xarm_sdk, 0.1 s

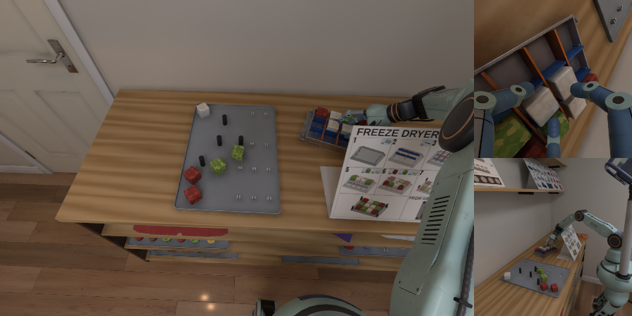R 665 -90 66, 27 57 -78, 88 19 44, 55, tips 0 -35 146, 29 17 146, -32 19 147. Base. Camera 39 221 698, 55 9 -83, 16 -99 0
arm.set_servo_cartesian([664.6, -90.1, 66.3, 150.5, -26.6, 116.5])
arm.set_gripper_position(326)
arm.move_thumb(0.0, -35.4, 146.4)
arm.move_index(28.9, 16.6, 146.4)
arm.move_middle(-31.6, 19.5, 146.7)
base.move(0.0, 0.0, 0.0)

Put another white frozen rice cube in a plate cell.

arm.set_servo_cartesian([664.6, -90.1, 73.9, 150.5, -26.6, 116.5])
arm.set_gripper_position(329)
arm.move_thumb(0.0, -36.1, 146.2)
arm.move_index(30.5, 17.9, 146.5)
arm.move_middle(-31.5, 17.6, 146.7)
base.move(0.1, 0.0, 0.0)
